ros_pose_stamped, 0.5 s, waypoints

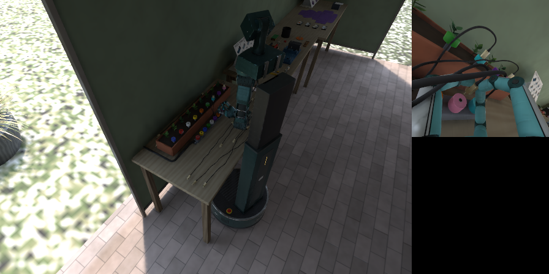R 424 -138 912, 100 -6 0, -6 -97 22, 7, tips 0 -20 139, 5 3 134, -8 5 134. Base. Camera -680 911 2154, 53 -43 -73, -63 -77 -1
pose: {position: {x: 0.4238, y: -0.1384, z: 0.9119}, orientation: {x: 0.705, y: 0.056, z: 0.700, w: 0.098}}
gripper: {position: 0.0066}
thumb: {thumb_x: 0.0000, thumb_y: -0.0200, thumb_z: 0.1389}
index: {index_x: 0.0046, index_y: 0.0026, index_z: 0.1339}
middle: {middle_x: -0.0083, middle_y: 0.0048, middle_z: 0.1343}
base: {forward: 0.0000, left: 0.0000, turn_left: 0.000}

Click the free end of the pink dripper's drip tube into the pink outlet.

pose: {position: {x: 0.4222, y: -0.1409, z: 0.8943}, orientation: {x: 0.705, y: 0.056, z: 0.700, w: 0.098}}
gripper: {position: 0.0031}
thumb: {thumb_x: 0.0000, thumb_y: 0.0041, thumb_z: 0.1207}
index: {index_x: -0.0132, index_y: -0.0072, index_z: 0.1148}
middle: {middle_x: 0.0096, middle_y: -0.0051, middle_z: 0.1162}
